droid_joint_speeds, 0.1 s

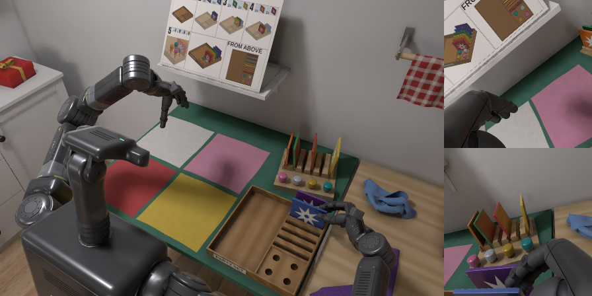R joints 44 82 -32 90 135 -44 9, 543 -386 107, 10 84 -53, 99 -12 0, 10, tips 15 33 124, 25 58 126, 6 57 125, -10 42 56, -22 42 51. L joints 117 29 -57 99 73 -113 60, 514 116 313, 0 0 -100, -100 0 0, 96, tips 15 12 123, 21 -106 124, 4 -106 125, -13 -107 122, -28 -104 102. Torso joints 152. Base. Camera -153 -475 956, 63 40 -67, 51 -86 -3

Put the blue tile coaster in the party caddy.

[0.00, 0.00, 0.00, 0.00, 0.00, 0.00, 0.00, 0.83, 0.000, 0.000, 0.000, -0.010, -0.009, -0.010, 0.010, 0.006, -0.001, 0.000, 0.007, -0.016, -0.011, 0.008, -0.008, 0.00, 0.00, 0.00, 0.00, 0.00, 0.00, 0.00, 0.00, 0.000, 0.000, 0.000, 0.000, 0.000, 0.000, 0.000, 0.000, 0.000, 0.000, 0.000, 0.000, 0.000, 0.000, 0.000, 0.000, 0.000, 0.000, 0.00]
